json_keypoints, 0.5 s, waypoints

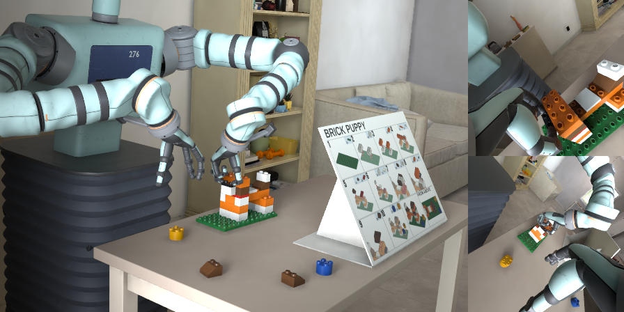R 406 -100 159, 1 0 -100, 5 100 0, 81, tips 13 -10 103, 17 84 106, 3 88 105. L 356 121 92, 12 13 -98, 99 -5 12, 17, tips 14 -19 91, 14 -58 92, 5 -37 53. Base. Camera 1217 -941 467, -61 76 -22, 77 63 5
{"right": {"points": [405.1, -99.4, 279.1, 403.5, -149.9, 159.2, 408.1, -49.4, 159.0], "thumb": [12.9, -10.0, 103.4], "index": [17.3, 84.3, 105.7], "middle": [3.3, 88.2, 105.4]}, "left": {"points": [341.5, 105.5, 209.7, 374.2, 119.9, 93.7, 337.9, 121.8, 89.5], "thumb": [13.7, -18.6, 91.0], "index": [14.3, -58.1, 91.9], "middle": [5.1, -37.5, 52.8]}, "base": [0.0, 0.0, 0.000]}

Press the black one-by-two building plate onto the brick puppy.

{"right": {"points": [447.1, -107.8, 257.6, 421.1, -145.8, 137.5, 475.1, -70.9, 137.6], "thumb": [13.0, -3.6, 104.2], "index": [17.7, 83.8, 105.5], "middle": [3.3, 82.1, 105.4]}, "left": {"points": [340.5, 106.0, 216.2, 377.3, 120.1, 100.7, 332.9, 122.5, 95.5], "thumb": [12.6, -12.3, 91.0], "index": [13.2, -65.8, 91.9], "middle": [5.1, -36.9, 56.3]}, "base": [0.0, -0.1, 0.000]}
